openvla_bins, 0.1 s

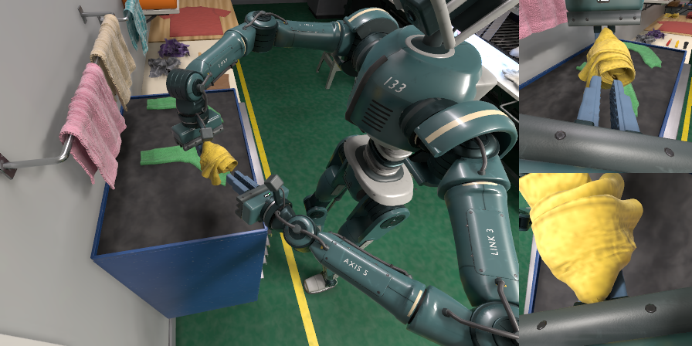R -140 -36 694, 7 71 70, -75 50 -43, 3. L -58 12 612, -67 -50 55, 73 -32 60, 13. Base. Camera 1639, 4 -62 -79

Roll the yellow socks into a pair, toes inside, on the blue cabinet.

128 128 128 128 128 128 9 128 128 128 128 128 128 29 128 128 128
